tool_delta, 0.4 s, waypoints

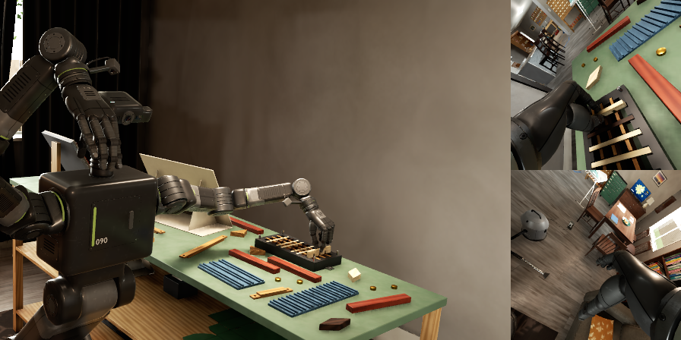R -285 209 1090, 0 100 0, 73 0 -68, 96, tips 15 -12 123, 21 106 124, 4 106 125, -13 107 122, -28 104 102. L 278 650 1981, 6 100 1, -73 4 68, 0, tips 15 -36 125, 16 -54 126, 6 -43 71, -10 -41 63, -22 -39 57. Base. Camera 1572, 1 19 98, 100 -7 0

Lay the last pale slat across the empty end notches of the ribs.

R500501500t500500500 L500500505500506500500t500497500i500504499m500500500r500500500l500500501 B500500499
